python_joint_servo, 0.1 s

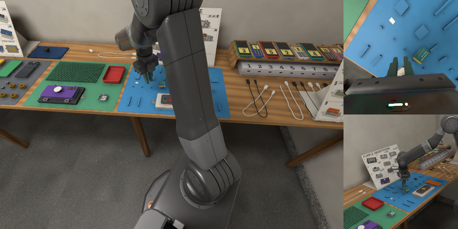R joints -63 38 81 0 61 -12, 351 432 71, 0 0 -100, 97 -25 0, 15. Torso joints 368. Base. Camera -106 38 597, 51 29 -81, 50 -87 0
arm.servo_j([-1.104, 0.666, 1.417, -0.003, 1.059, -0.214])
arm.gripper.move(0.015)
torso.move(0.368)
base.move(0.000, 0.000, 0.000)

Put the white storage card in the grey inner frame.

arm.servo_j([-1.133, 0.755, 1.293, 0.004, 1.087, -0.467])
